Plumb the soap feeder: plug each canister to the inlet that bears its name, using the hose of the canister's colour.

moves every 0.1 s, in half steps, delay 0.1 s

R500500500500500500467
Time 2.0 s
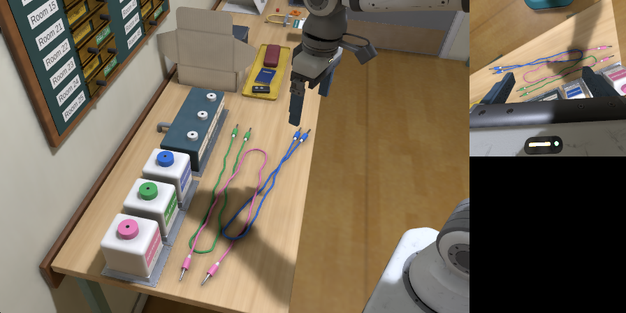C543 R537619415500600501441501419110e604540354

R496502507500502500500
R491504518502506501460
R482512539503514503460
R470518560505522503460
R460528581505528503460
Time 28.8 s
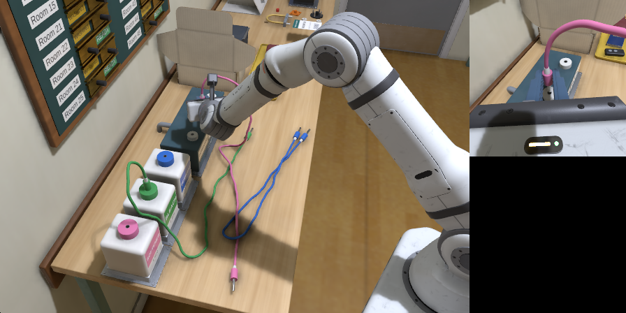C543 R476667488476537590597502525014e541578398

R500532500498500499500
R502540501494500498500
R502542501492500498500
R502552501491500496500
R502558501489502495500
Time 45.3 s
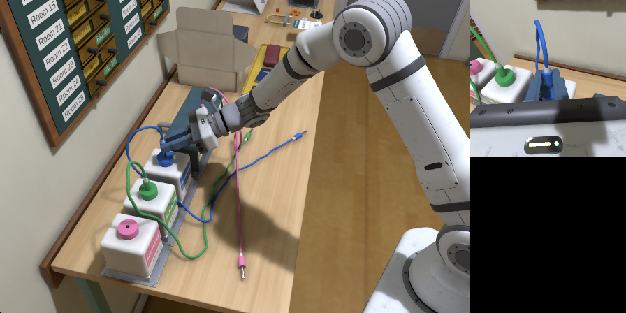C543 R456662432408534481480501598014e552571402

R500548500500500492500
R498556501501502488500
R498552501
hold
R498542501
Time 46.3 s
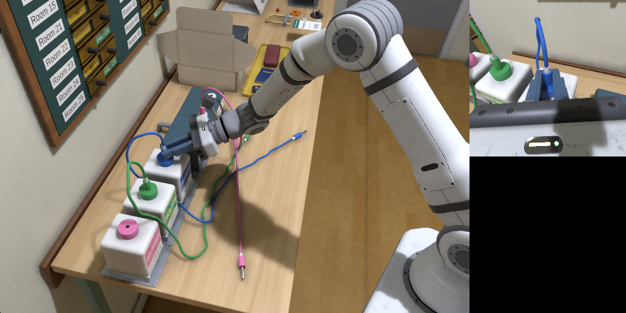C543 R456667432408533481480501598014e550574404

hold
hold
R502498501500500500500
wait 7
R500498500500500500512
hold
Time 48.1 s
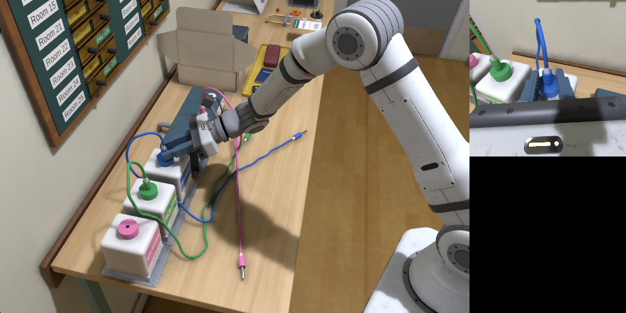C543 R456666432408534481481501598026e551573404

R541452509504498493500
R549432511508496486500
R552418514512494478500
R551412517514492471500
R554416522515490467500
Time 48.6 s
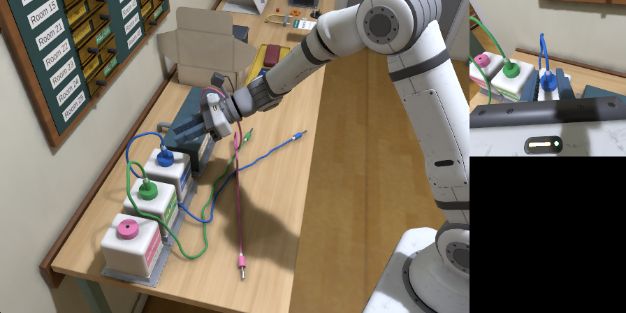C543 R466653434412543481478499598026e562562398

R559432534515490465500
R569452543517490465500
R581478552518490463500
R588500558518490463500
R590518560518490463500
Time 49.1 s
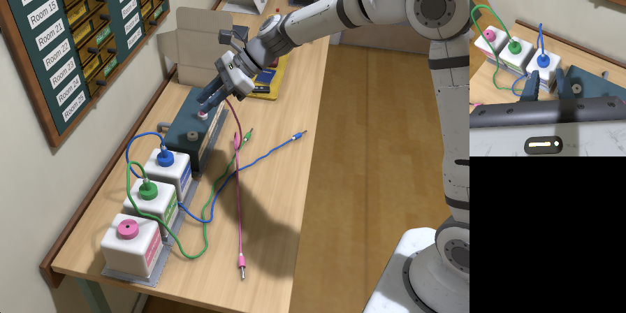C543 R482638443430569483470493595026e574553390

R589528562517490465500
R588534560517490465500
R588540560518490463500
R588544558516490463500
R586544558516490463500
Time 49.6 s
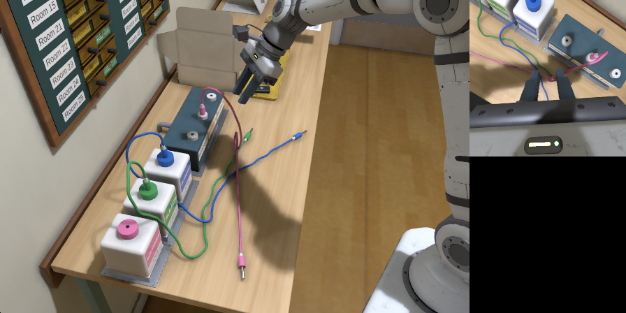C543 R504644458455589490460490591026e577553394

R586544559518490463500
R586544559518490463500
R586548558518488463500
R584550557517490465500
R579558554517490465500
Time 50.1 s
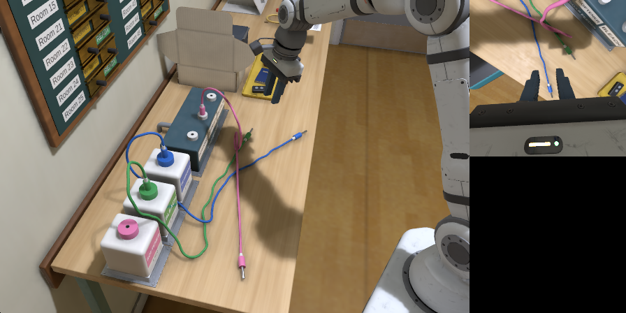C543 R526655473485599501449492586026e577557400

R572566548518490463500
R562578539518490463500
R548586531515490465500
R532590519514492471500
R520588511512492476500
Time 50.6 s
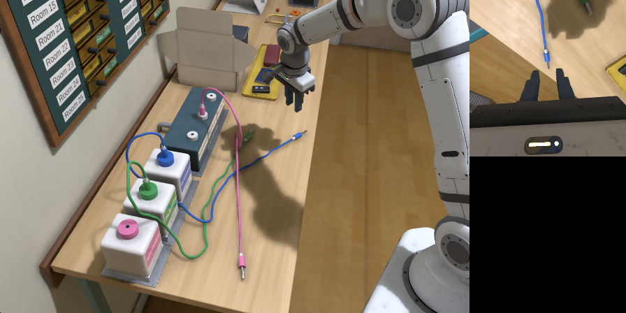C543 R543671484515598515441497581026e573563408

R509574504508494484500
R504558501505498489500
R502540501
R501524498
R501510498
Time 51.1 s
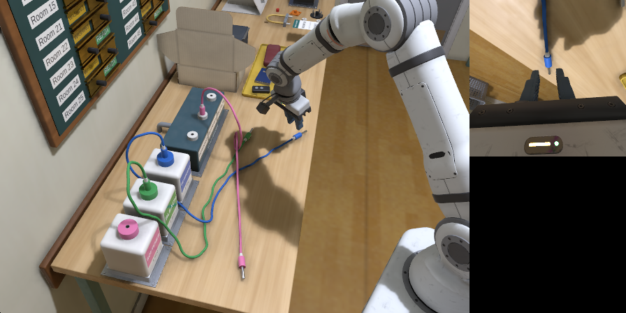C543 R546688486527594521438500578026e566572414

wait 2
R500500500
hold
R500502500500498500500
R503510503
R505520503500498500500
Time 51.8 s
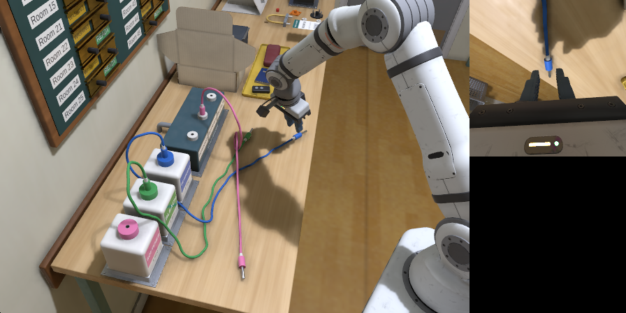C543 R546690486527594521437500578026e566572415

R510536509500496500500
R512548511
R512548511500496500500
R510540509
R509526506
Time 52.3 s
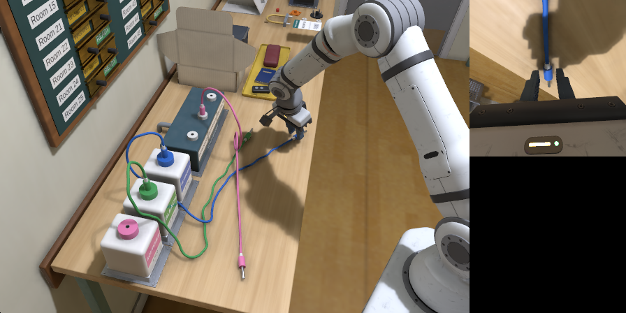C543 R548700488526594522435500576026e565577419

R505516503
R501506502
R500502500500500500474
hold
hold
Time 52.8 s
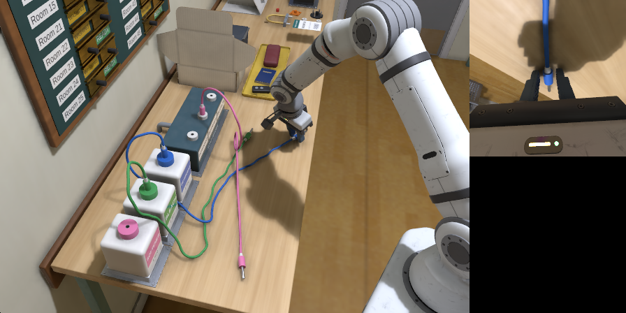C543 R549702489526594522435500576024e565579421

hold
hold
R501496498
R502486494
R498464491498502506500
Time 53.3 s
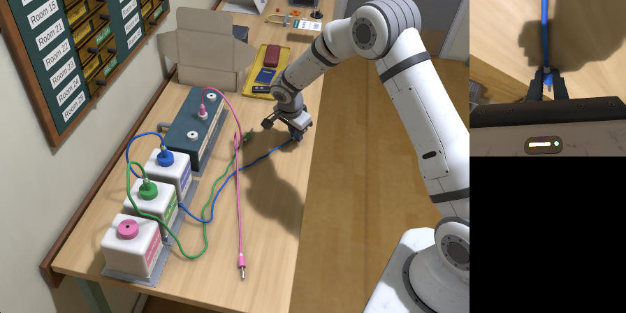C543 R549702488526594522435500576014e565579421

R495442486497504512500
R494422482495508519500
R493412480492512525500
R489404480490514530500
R482406481489516534500
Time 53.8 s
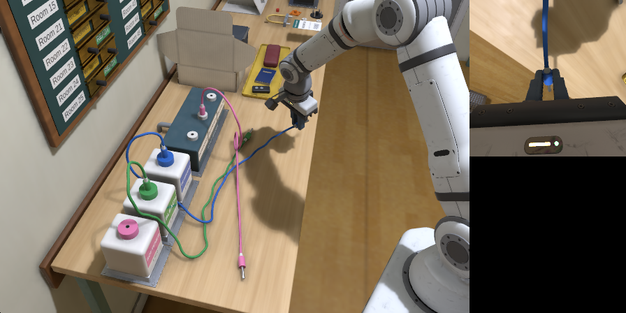C543 R548685485514598517441494580014e571569414

R476406481489516534500
R469408484489516536500
R462412486489514536500
R455418484489516536500
R445424482491516535500
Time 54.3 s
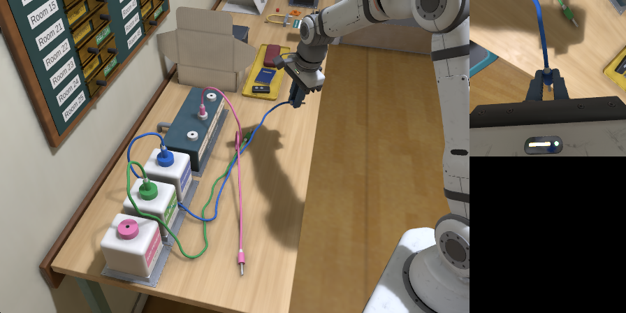C543 R541663480485599509455485588014e581558404

R437430480491516535500
R429438478489516536500
R424446476489516536500
R418452475490516537500
R414458472490516537500
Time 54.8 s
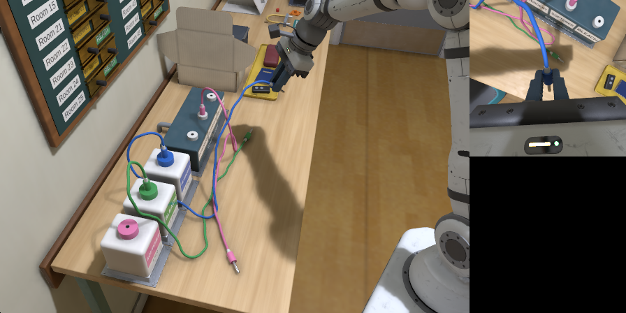C543 R523647475458590505473482595014e584553398

R414466472489516536500
R412474471489514536500
R411482471490514537500
R409490470490516537500
R407496470489516536500
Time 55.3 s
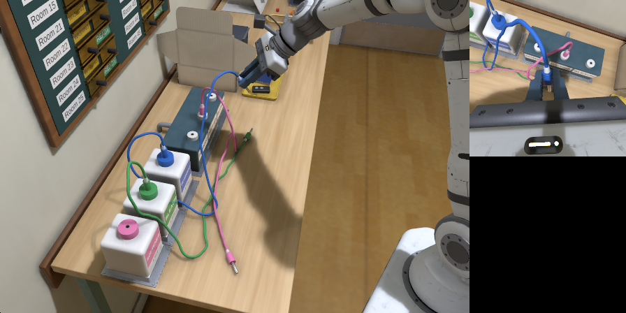C543 R501640468432574506491484598014e581552395

R407504470489516536500
R412514471490516537500
R420530473490516537500
R433546480489516534500
R445564490490516532500
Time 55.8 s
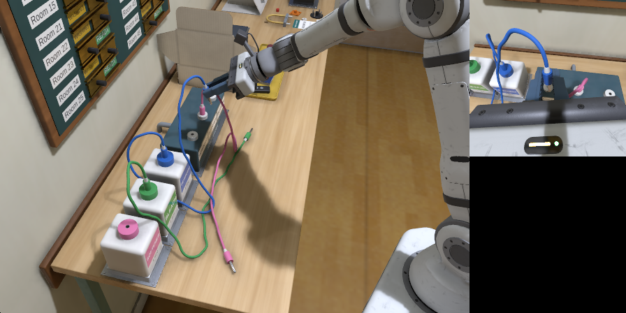C543 R480644461414551511508493599014e573556396

R459572498493512527500
R472574505495510519500
R480562513497506512500
R488550515498504506500
R493534513
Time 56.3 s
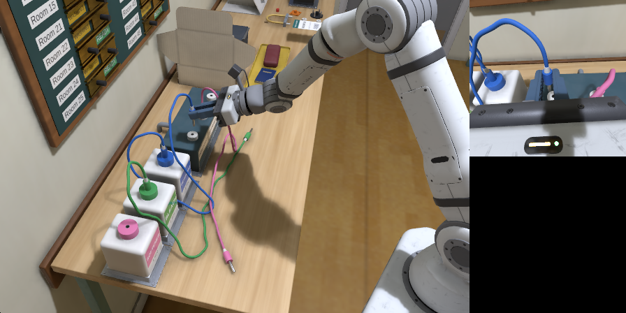C543 R471660462408536516517500599014e562567406

R496522507
R497508505
R499504502
hold
hold
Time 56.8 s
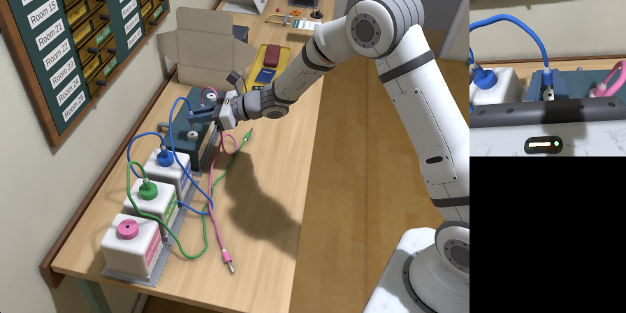C543 R470665464408535516517500598014e559571409

R500498500499500502500
hold
hold
hold
hold
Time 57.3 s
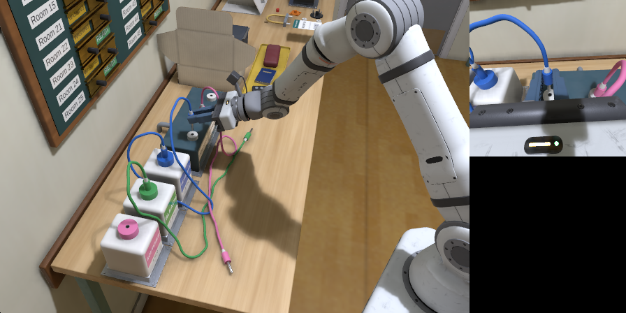C543 R470664464408535516517500598014e559571409

hold
hold
hold
hold
hold
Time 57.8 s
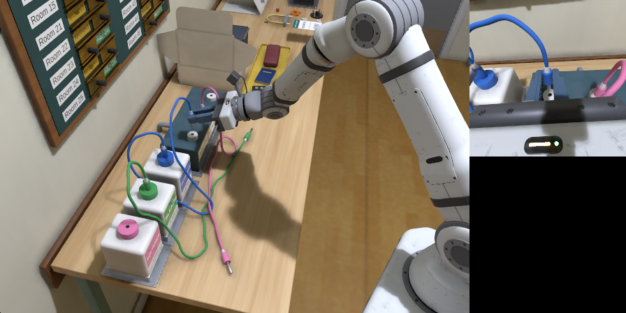C543 R470664464408535516517500598014e559571409

R500506500498500499500
R498514501496500501500
R498520501
R499522502
R500522500
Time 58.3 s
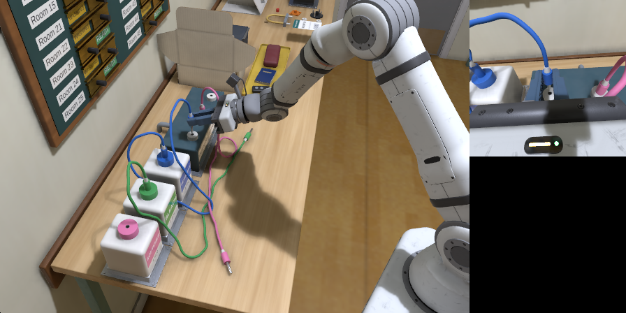C543 R470667464407535516517502598014e558573411

R500526500
R500532500499500498500
R500538500499500496500
R500548500500500492500
R500556500499500489500
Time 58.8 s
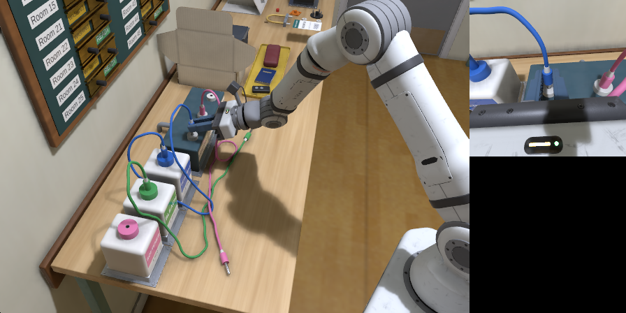C543 R470673464407534516517502598014e556577413

R499562502497500487500
R499570502496500484500
hold
R499544502495502488500
R499530502496502491500
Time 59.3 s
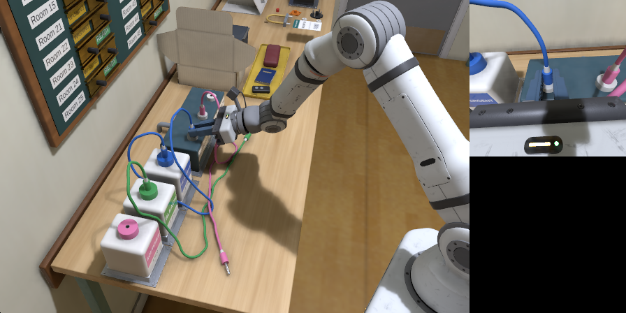C543 R470676464407534515516501599014e555580415

R499512502495502495500
R499502502497502497500
R499492502496502499500
R499490502
hold
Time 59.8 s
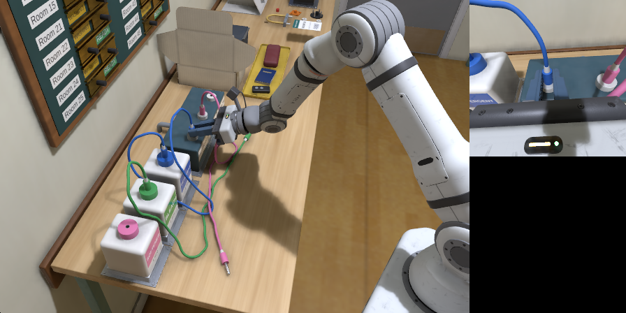C543 R470676464407535515517501599014e555579414

hold
R502498499500500500500
hold
hold
hold
R500498500
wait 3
R500498500500500500512
hold
hold
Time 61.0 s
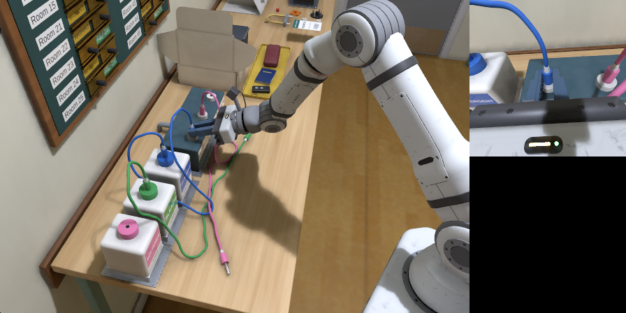C543 R470676464408535515517501599014e555579414

hold
R502500499
R511490499
R521480499499498498500
R532468498502494492500
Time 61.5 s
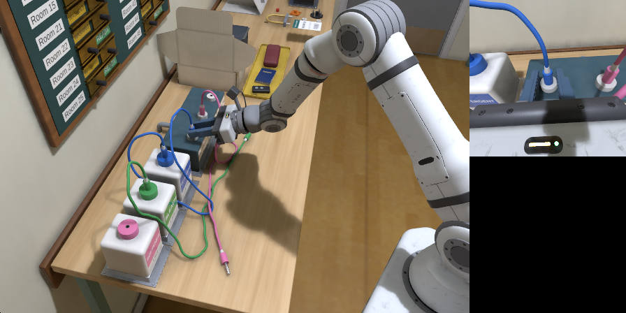C543 R470675464408535515517501599026e556578414

R539460494507490487500
R539446492511484482500
R537440493512478476500
R528436497515476473500
R519436497516476471500
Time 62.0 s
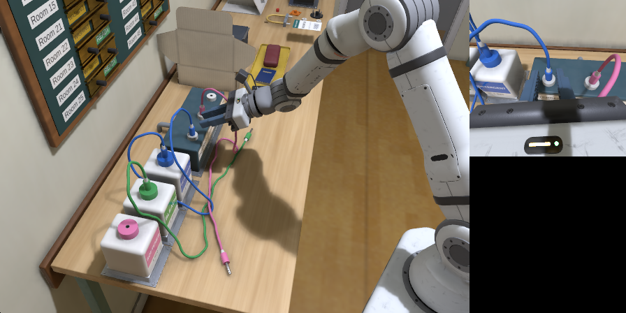C543 R479664462411545508506494600026e565567408

R515434498516476471500
R516436500516476471500
R519440507516476471500
R524448512516476471500
R531464523516476471500
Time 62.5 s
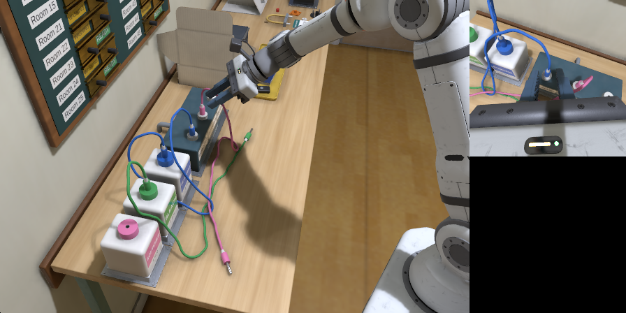C543 R484648462424565499483482597026e572558400

R539480531516476471500
R546496539516476471500
R547510541516476471500
R547524541516476471500
R543532540518476472500
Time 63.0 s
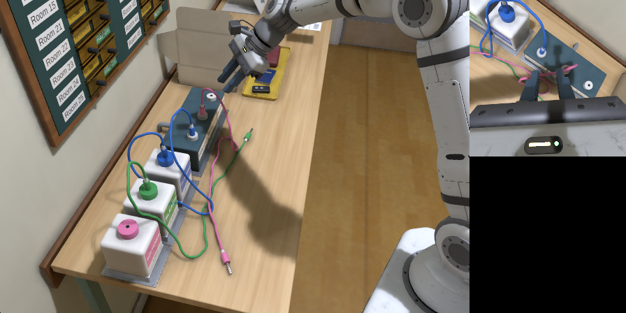C543 R493644470443582496459476588026e573559401

R540538537517476473500
R535544534515478473500
R530554528516478471500
R525558525516476471500
R522562520518476472500
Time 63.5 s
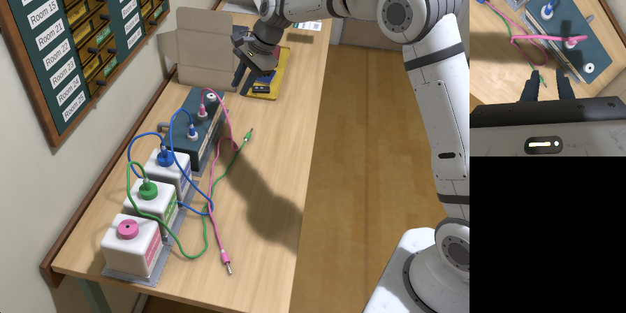C543 R503654479465594498437478574026e569564407

R520562518518476472500
R517566513516478471500
R513566512516478471500
R512566511516478471500
R509566506517476473500
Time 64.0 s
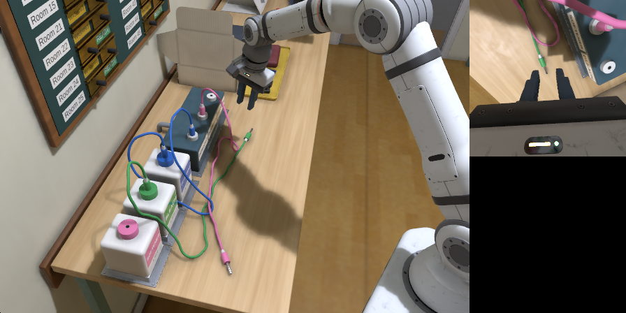C543 R508670483489599507419487557026e562571411

R505564503515478475500
R504562501512482478500
R504554501508488486500
R502544501506494491500
R502528501
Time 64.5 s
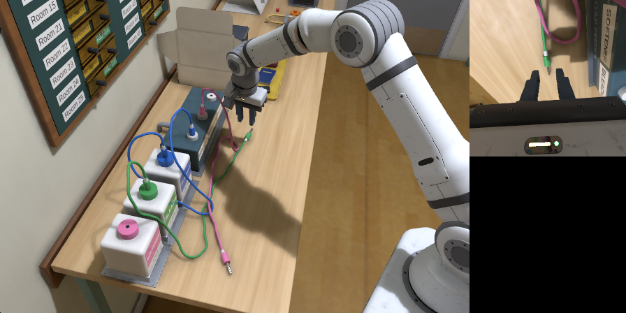C543 R509685485507598517409499542026e554579413

R500516500502498499500
hold
R500502500
R500500500
hold
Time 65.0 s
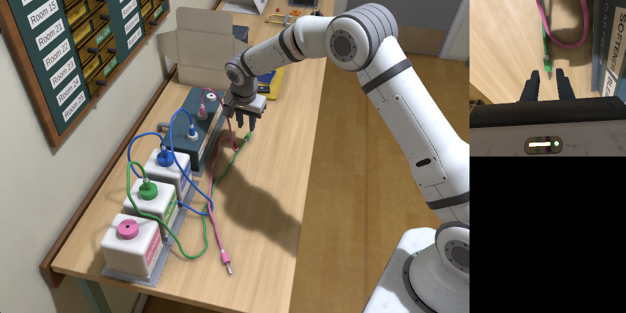C543 R509689485508598519408500540026e553581414

hold
hold
R501508502
R501520502502496499500
R505538505505494497500
R504548507507492498500
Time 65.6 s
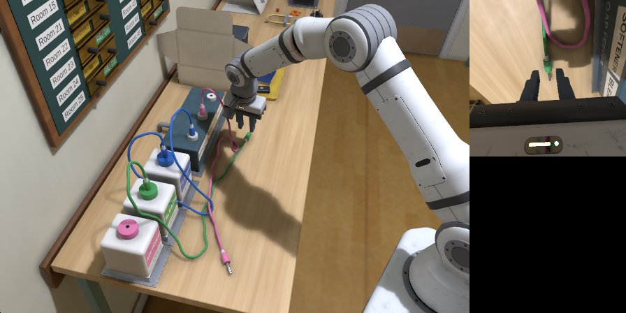C543 R509691485508598520408500540026e553581415

R506548510507494498500
R506542510
R504528507
R503520505
hold
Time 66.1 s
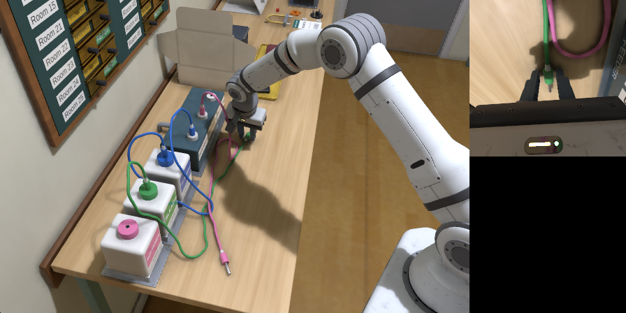C543 R510702487509597524407500536026e550587418

hold
R500502500500500500474
hold
hold
hold
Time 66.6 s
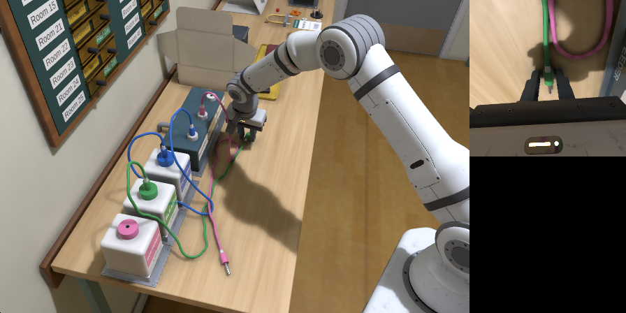C543 R511702487509597524407500536021e550587418

hold
hold
R502498501
R502490501499500502500
R501474502497502505500
R501458504493506511500
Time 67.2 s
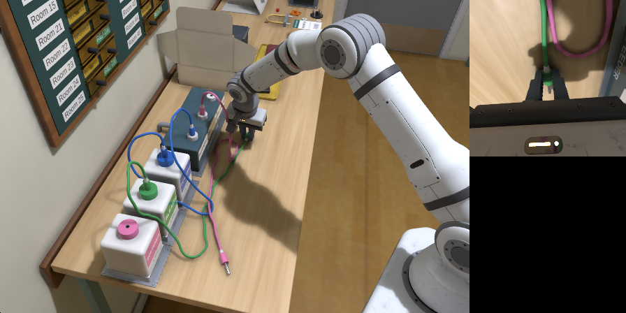C543 R511701488508597524407499536014e551587418

R500448506488512515500
R500446508484516523500
R500442508481518526500
R500442506480520528500
R500442506480520530500
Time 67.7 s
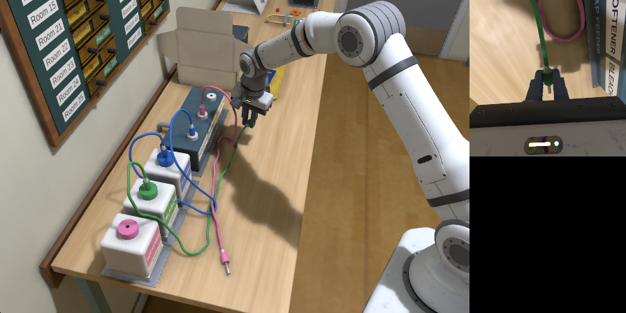C543 R511689489494599512413489547014e558581418

R500444508478520529500
R497444510478520529500
R494444509478520529500
R492446508480520530500
R491446510480520528500
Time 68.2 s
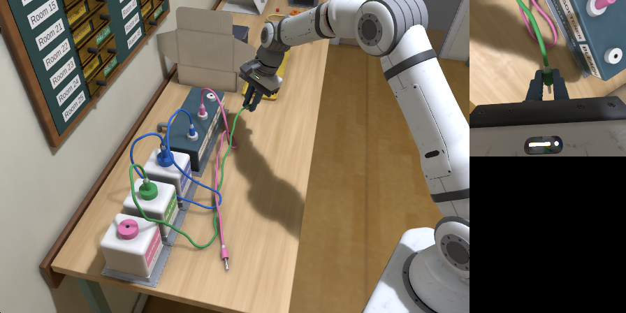C543 R510675491470595497427478565014e566577420

R489446510480520528500
R485446511478520529500
R482446512480520530500
R482450514480520530500
R478452515480520530500
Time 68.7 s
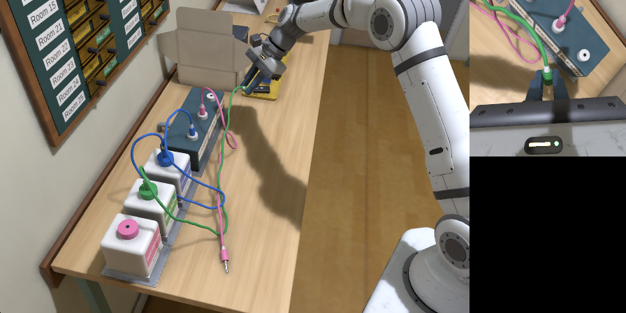C543 R507662494446584490445475580014e572576422

R475454516478520529500
R470462521478520527500
R465468524480520528500
R462478527480520530500
R459486529480520530500
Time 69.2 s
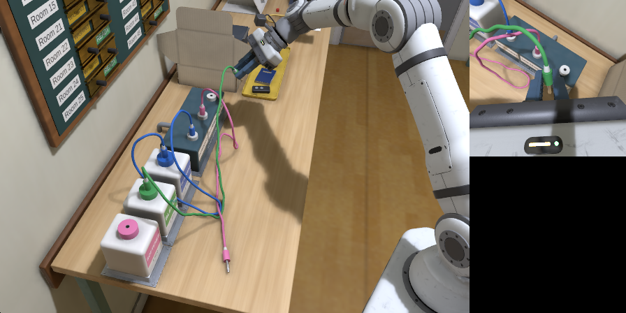C543 R499652499426566488466479592014e575579426

R457494530480520530500
R455502530480520530500
R458510528480520530500
R460518527480520530500
R463528521481520526500
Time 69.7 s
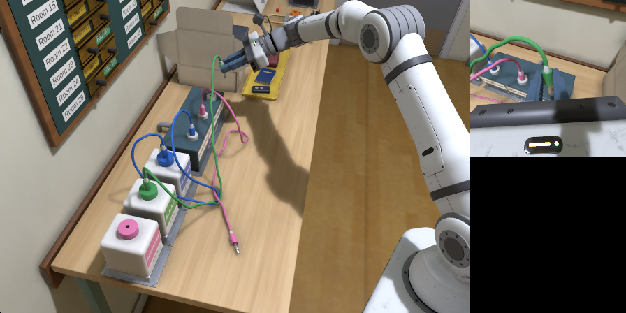C543 R489652506410543492486489598014e573588432

R469542517483518525500
R474546512487514519500
R481546508490510514500
R486536505
R491524502497502503500
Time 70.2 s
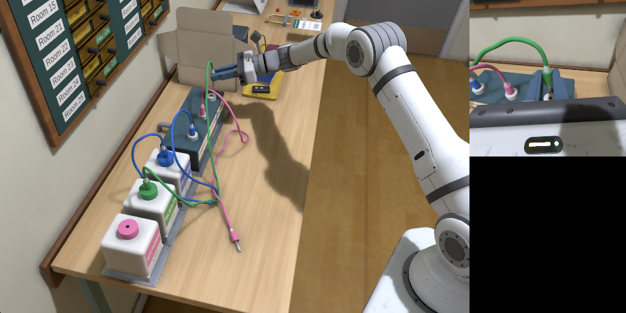C543 R482662510403526500500500600014e569598436

R496512501
hold
hold
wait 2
R496508499498500499500
R494516498496500501500
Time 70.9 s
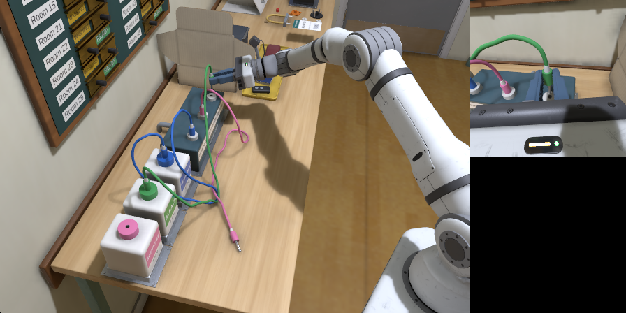C543 R481665510403525500500500600014e568601437

R494522498
R498520499
R500520500
R500526500
R500536500499500496500
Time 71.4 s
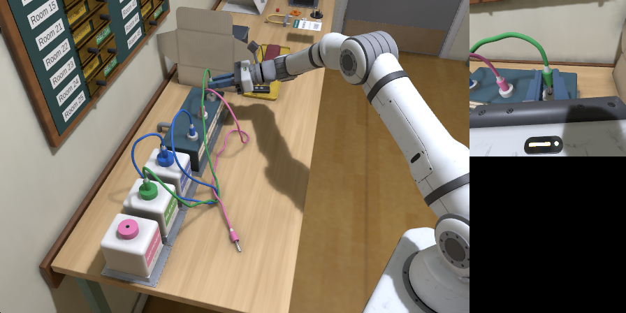C543 R480669510403525499500502600014e567605438

R498542499
R498546499500500492500
R498556499499500489500
R496564499497500487500
R496568501497500487500
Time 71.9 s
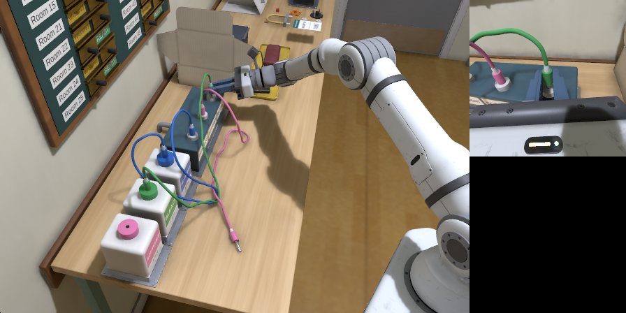C543 R480674510403525499499501600015e567609440

hold
R496546501497502489500
R496532501496502493500
R498514501497502497500
R498502501496502499500
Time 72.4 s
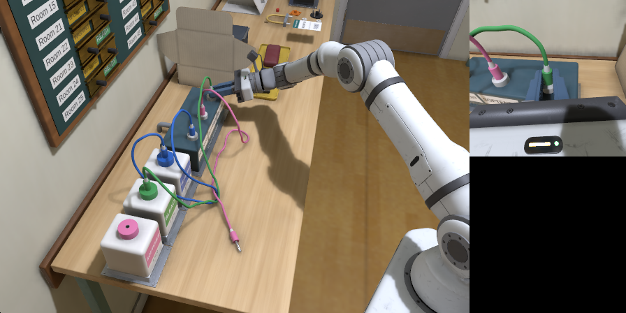C543 R480676510403526499499501600014e566610440

R498494501498500501500
R498492501
hold
hold
R500498500500500500500
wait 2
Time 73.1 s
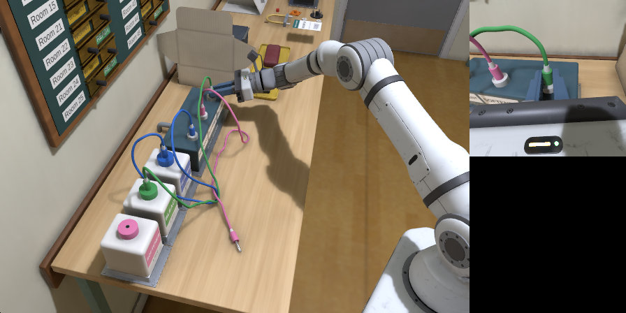C543 R480676510403526499499501600014e567609440

hold
R500500500500500500512
hold
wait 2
R504496499
R513490499498502499500
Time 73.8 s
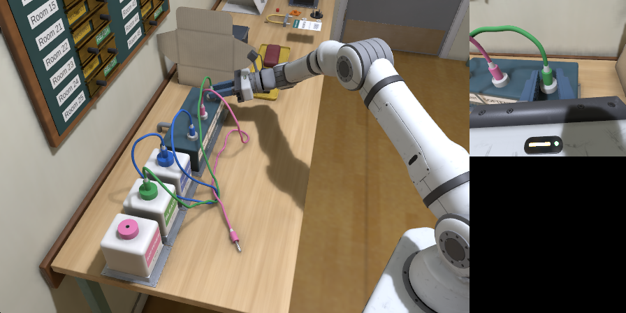C543 R480676510403526499499501600026e567609440

R527478501496504499500
R547468502496508499500
R564456502503506497500
R572442502514502495500
R564430500529496493500
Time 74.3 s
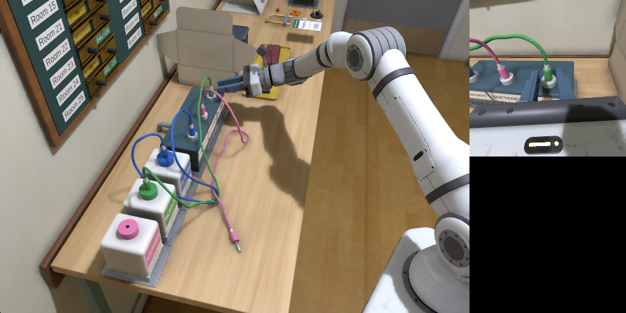C543 R489670510404527503503502600026e572600438

R549426494546488489500
R533428484559480486500
R522436471564474486500
R515448456564468484500
R509460440564464484500
